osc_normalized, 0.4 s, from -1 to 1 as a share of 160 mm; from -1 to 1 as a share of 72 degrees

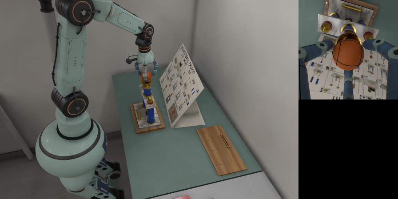R 347 187 311, 0 0 -100, 28 96 0, 61, tips 0 -38 146, 33 20 146, -33 19 146. Base. Camera 173 -779 1010, 14 73 -66, 97 -22 -4

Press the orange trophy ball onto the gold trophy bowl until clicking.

[0.000, 0.000, 0.063, 0.000, 0.000, 0.000, 0.12, 0.000, -0.006, 0.006, 0.000, 0.000, 0.000, -0.003, -0.001, 0.006, 0.000, 0.000, 0.000]
